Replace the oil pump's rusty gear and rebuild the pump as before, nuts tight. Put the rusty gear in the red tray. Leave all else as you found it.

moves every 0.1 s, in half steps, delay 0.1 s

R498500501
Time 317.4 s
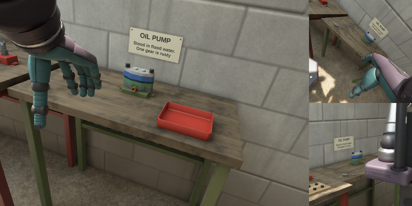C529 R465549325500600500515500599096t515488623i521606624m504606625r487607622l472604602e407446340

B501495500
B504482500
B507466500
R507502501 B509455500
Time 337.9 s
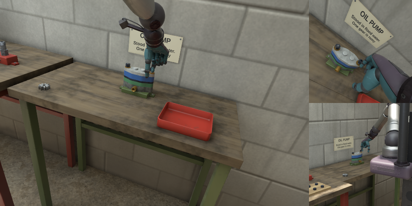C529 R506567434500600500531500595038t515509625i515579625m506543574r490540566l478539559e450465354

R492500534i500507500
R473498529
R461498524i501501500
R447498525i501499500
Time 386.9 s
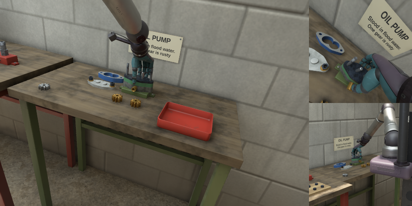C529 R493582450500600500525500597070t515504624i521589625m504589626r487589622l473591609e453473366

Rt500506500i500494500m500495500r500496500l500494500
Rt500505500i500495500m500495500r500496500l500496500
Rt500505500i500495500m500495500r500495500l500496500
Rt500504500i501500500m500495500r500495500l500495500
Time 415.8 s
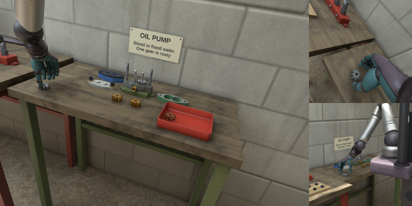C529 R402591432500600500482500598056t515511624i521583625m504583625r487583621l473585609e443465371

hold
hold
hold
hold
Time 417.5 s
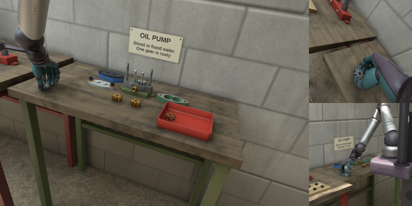C529 R402595432500600500482500598030t515522624i521568625m504567626r488566621l472567609e445469373

Rt500509498i500497499m500497499
Rt501516496i500494498m500495499
Rt501515497i500493498
Ri500492498m500494498r500499500
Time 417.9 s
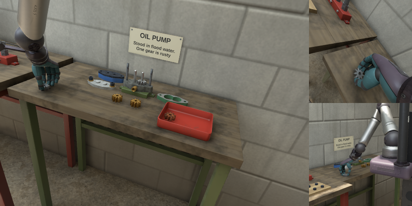C529 R402595432500600500482500598027t515525624i521567625m504567625r488562621l472564609e445469373

Rl500499500
hold
hold
R513482502
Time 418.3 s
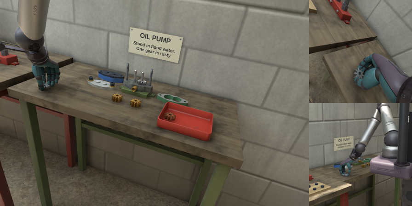C529 R402595432500600500482500598027t516525624i521567625m504566625r488561621l472563609e446469373

R528462505
R552434510
R567412513
R578398516t500515496i500492498m501494498
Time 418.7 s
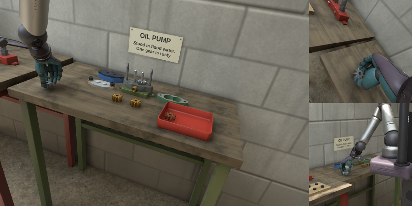C529 R406590433500600500482500598027t516525624i521567625m504566625r488561621l472563609e444465369

R583392518t501517495i500491498m501493498
R590394518t501519495i500490498
R596402520500498500500
R607416523t501519495i499488497m500491498r500499500l500499500
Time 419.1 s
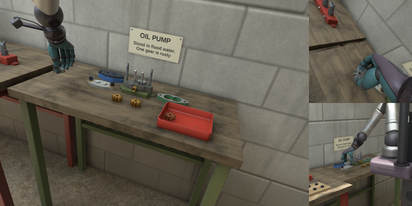C529 R418574435500600500482500598026t515526624i521567625m504567626r488561621l472563609e437453356

R617432524500496500500m500491497e500492470
R627452525e518510488
R632470527500496500500
R633486529500496500500
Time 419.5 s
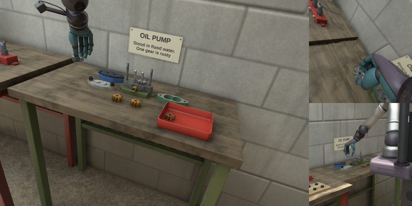C529 R436563439500600500480500598025t515526624i520566625m504566626r488561621l472562609e436450350

R636494530500496500500
R637498529500496500500
R636498527502496499500
R635498528501494497500
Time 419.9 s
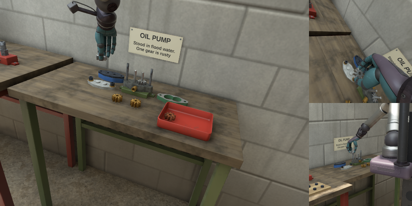C529 R458561444499600500478500598025t515526624i520566625m504566626r488560621l472562609e444457351

R633500529
R625508526499496498500
R611518523500496500500
R577532514
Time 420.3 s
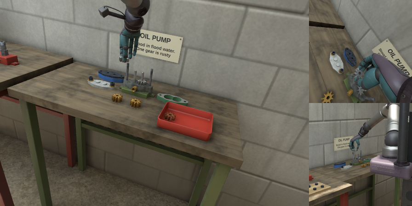C529 R480561449500600500475500597025t515526624i520566625m504566626r488560621l472562609e452467355

R543542508
R515534503
hold
hold
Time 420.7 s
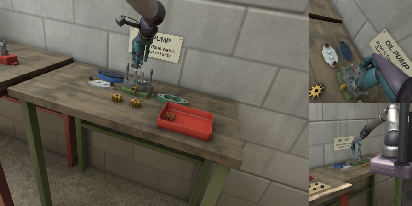C529 R490567451499600500474500597025t515526624i520566625m504566626r488560621l472562609e457476359

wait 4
R496498497
hold
hold
hold
R496502500502496499500
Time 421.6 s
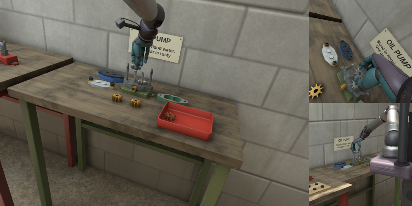C529 R490568451500600500474500597025t515526624i520566625m504566626r488560621l472562609e458477359

R496508500503494498500
R496516500
R497524499
R497536499
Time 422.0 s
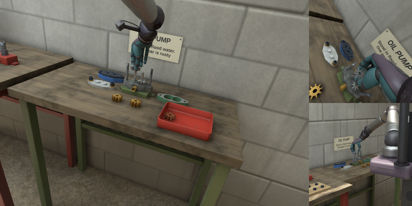C529 R490570451500600501472499596025t515526624i520566625m504566626r488560621l472562609e458478359

R499546498
R497552499
R497550499
R497546499
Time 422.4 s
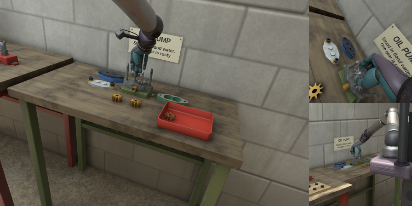C529 R490577451500600501472499596025t515526624i520566625m504566626r488560621l472562609e460482359

R496540497
R497526499
hold
hold
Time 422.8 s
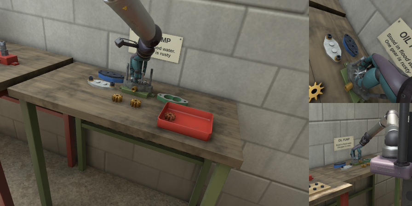C529 R490584451500600501472499596025t515526624i520566625m504566626r488560621l472562609e462486360

hold
R497502499t501515496i500492497m500494498
Rt500505499i500497499m500498499
Rt500499500i500501500m500501500r500501500l500501500
R499496498t500497500i500503500m500503500r500504500l500504500
R498476497t500496500i500505500m500505500r500506500l500506500
R498450497t500484500i500518500m500519500r500522500l500520501
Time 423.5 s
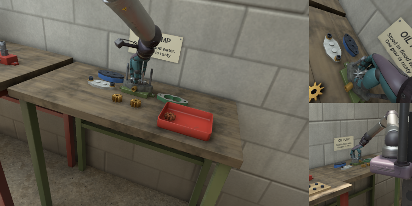C529 R490584451501600501471499596030t515523624i520568625m504568626r488563621l472564609e462486360

R499412498t500476499i500521500m500521500r500521501l498525500
R504390495500502500500t500484500l501518499
R536396487500514500500t500494500i501507500r500511500
R573422475498526501500l502504499
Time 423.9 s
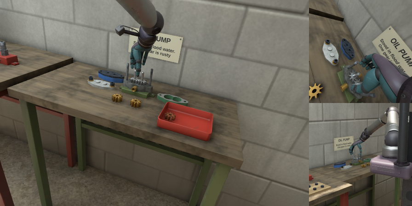C529 R490571451501600501472499596071t515502624i520589625m504588626r488584622l472588609e460480359

R606454464498538501500t500502500l501501500
R622478459498546501500l500501500
R630490457500550500500l500501500
R630498457500550500500
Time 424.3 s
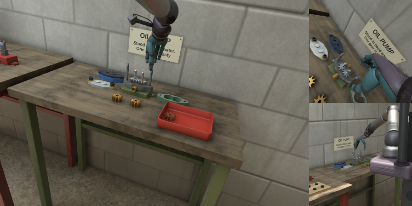C529 R506563446500600500492500600070t515504624i521590625m504589625r487590622l473590609e458477357

R625514458500548500500
R615534461500544500500
R586562470499534498500
R556582480499522498500
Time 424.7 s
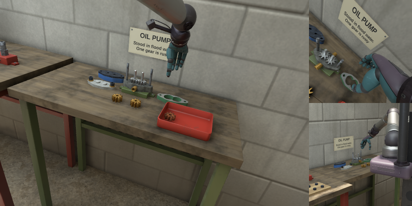C529 R526566439499600500519500598070t515505624i521590625m504589625r487590622l473591609e461482358

R526582490
R510568494
R503542496
R501522497
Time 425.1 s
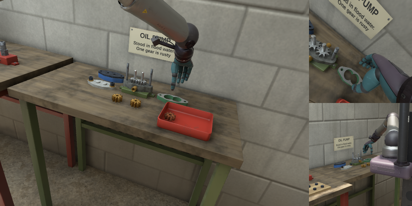C529 R532579437500600500525500597070t515505624i521590625m504589625r487590622l473591609e465491359

R499506498
hold
hold
R497516499
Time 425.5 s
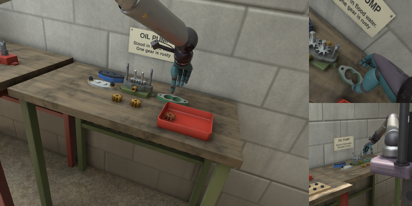C529 R532581437500600500525500597070t515505624i521590625m504589625r487590622l473591609e465493359

R499536498
R497556499500502500500
R499564498
R496562497
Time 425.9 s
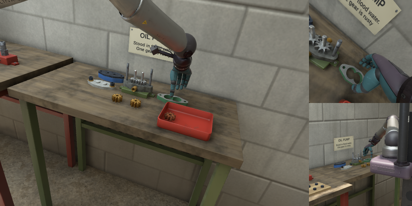C529 R532587437500600500526500597070t515505624i521590625m504589625r487590622l473591609e466496360

R498552497
R496532497
R499516498
hold
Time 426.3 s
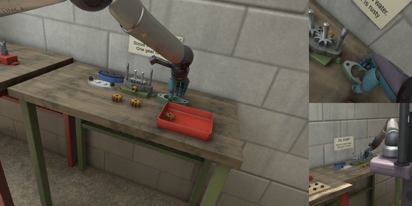C529 R532595437500600500526500597070t515505624i521590625m504589625r487590622l473591609e467501360

hold
hold
Rt500506500i500495500m500495500r500496500l500495501
Rl500495501
Ri500495500m500495500r500496500l500496500
